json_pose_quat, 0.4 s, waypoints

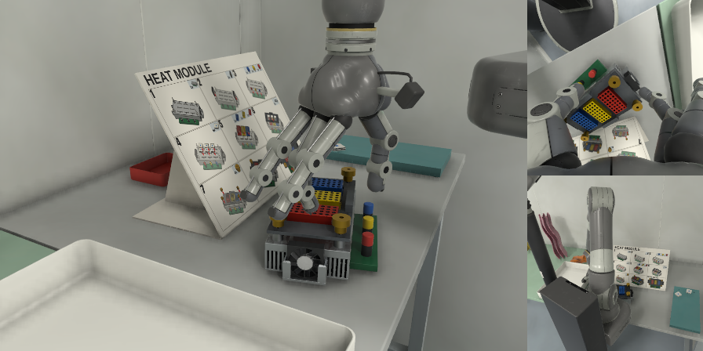R 266 249 136, 0 0 -100, 16 99 0, 96, tips 0 -66 176, 30 125 157, 0 53 178, -30 125 157. Base. Camera -67 699 361, 69 -64 -35, -68 -73 0
{"arm": {"position": [0.266, 0.249, 0.136], "rotation": [0.001, -0.079, -0.997, 0.002], "gripper": 0.096, "thumb": [0.000, -0.066, 0.176], "index": [0.030, 0.125, 0.157], "middle": [0.000, 0.053, 0.178], "ring": [-0.030, 0.125, 0.157]}, "base": [0.000, 0.000, 0.000]}

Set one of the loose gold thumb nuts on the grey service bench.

{"arm": {"position": [0.265, 0.249, 0.137], "rotation": [-0.001, -0.476, -0.880, 0.001], "gripper": 0.065, "thumb": [0.000, -0.052, 0.176], "index": [0.030, 0.125, 0.156], "middle": [0.000, 0.034, 0.178], "ring": [-0.030, 0.125, 0.156]}}
